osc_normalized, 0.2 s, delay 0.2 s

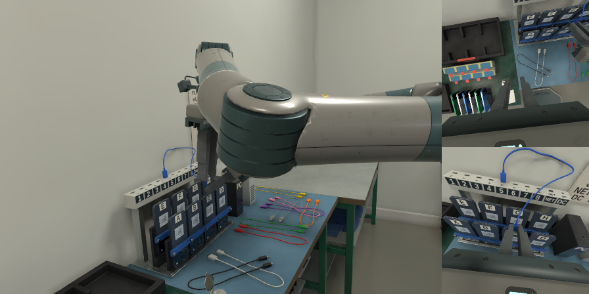R 783 26 193, 79 3 -62, 4 -100 0, 12. L 619 299 348, 14 0 -99, -1 -100 0, 27. Base. Camera 221 917 566, 49 -85 -21, -87 -49 -5

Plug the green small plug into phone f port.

[0.000, 0.000, -0.006, 0.000, 0.000, 0.000, 0.64, -0.015, -0.005, -0.186, -0.001, -0.212, -0.042, 0.28, 0.000, 0.000, 0.000]
